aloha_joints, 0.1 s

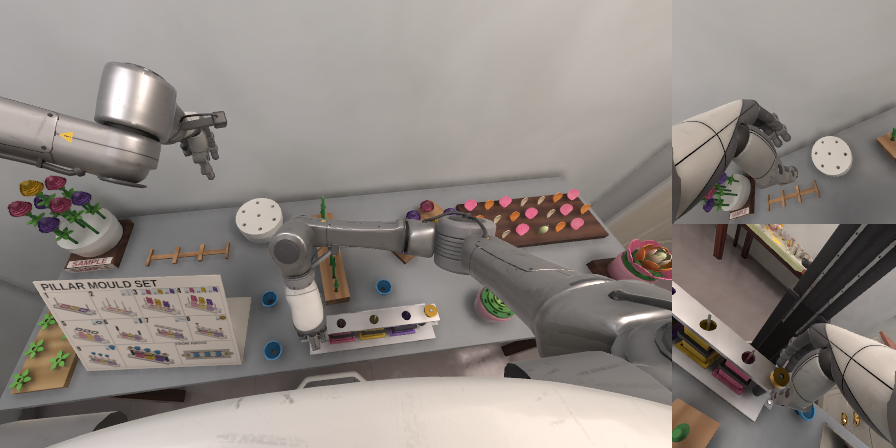R joints 45 16 -72 90 -98 98 72, 302 22 116, 1 1 -100, -99 -13 -1, 34, tips 14 25 134, 26 76 135, 6 76 135, -11 44 71. L joints 104 69 -118 136 44 -64 114, 584 211 382, 0 0 -100, -98 -17 -1, 40, tips 14 -23 134, 25 -79 136, 6 -79 135, -11 -43 71. Torso joints 917. Base. Head -6 55. Camera 128 -6 784, 56 -6 -82, -11 -99 0
[1.813, 1.201, -2.051, 2.366, 0.771, -1.119, 1.988, 0.38, 0.014, -0.023, 0.134, 0.025, -0.079, 0.136, 0.006, -0.079, 0.135, -0.011, -0.043, 0.071, 0.789, 0.284, -1.263, 1.566, -1.717, 1.707, 1.252, 0.33, 0.014, 0.025, 0.134, 0.026, 0.076, 0.135, 0.006, 0.076, 0.135, -0.011, 0.044, 0.071, 0.917, 0.000, 0.000, 0.000, -0.106, 0.965]

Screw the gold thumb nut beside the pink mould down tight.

[1.811, 1.201, -2.052, 2.366, 0.768, -1.118, 1.990, 0.39, 0.014, -0.023, 0.134, 0.025, -0.079, 0.136, 0.006, -0.079, 0.135, -0.011, -0.043, 0.071, 1.010, 0.197, -1.521, 1.510, -1.624, 1.719, 0.940, 0.33, 0.014, 0.025, 0.134, 0.026, 0.076, 0.136, 0.006, 0.076, 0.135, -0.011, 0.043, 0.070, 0.918, 0.000, 0.000, 0.000, -0.105, 0.965]
